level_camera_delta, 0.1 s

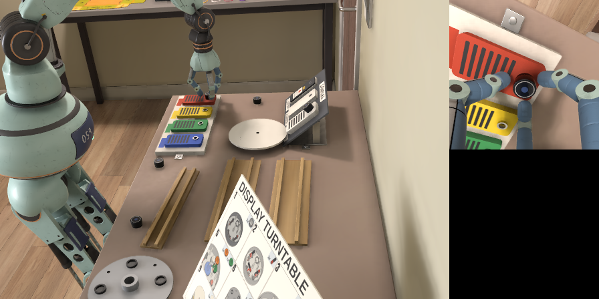R -125 756 1576, 0 100 1, 97 0 -23, 37, tips 0 -27 146, 24 12 146, -22 14 146. Base. Camera 803, -5 53 85, 100 10 0

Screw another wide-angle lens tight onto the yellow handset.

R500486500500500500502t500499500i500500500m499500500 B500500500
